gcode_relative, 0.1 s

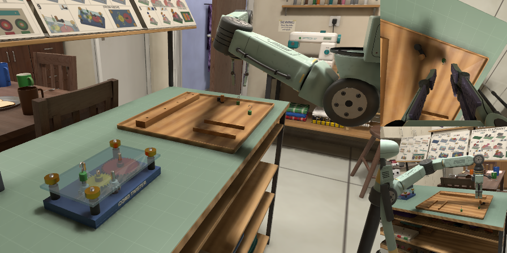R 643 -437 112, -1 1 -100, -95 -33 1, 32. Base. Camera 249 752 384, 43 -83 -36, -88 -47 0

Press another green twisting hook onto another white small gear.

G91 G1 X0.4 Y-1.5 Z-9.5
